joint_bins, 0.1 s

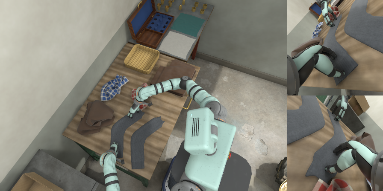R joints 64 52 -53 87 105 -64 -10, 573 -138 813, 0 0 -100, 40 91 0, 48, tips 13 9 105, 18 69 105, 3 70 105. L joints 64 56 -56 93 101 -59 -4, 557 148 814, 0 0 -100, -46 89 0, 48, tips 13 -9 105, 18 -70 105, 4 -70 105. Torso joints 187. Base. Camera 175 356 2148, 27 -43 -86, -89 -45 -5

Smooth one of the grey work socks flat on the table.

128 128 128 128 128 128 128 152 128 128 128 128 128 128 128 128 128 128 127 128 127 127 129 128 152 128 128 128 128 128 128 128 128 128 128 128 128 128
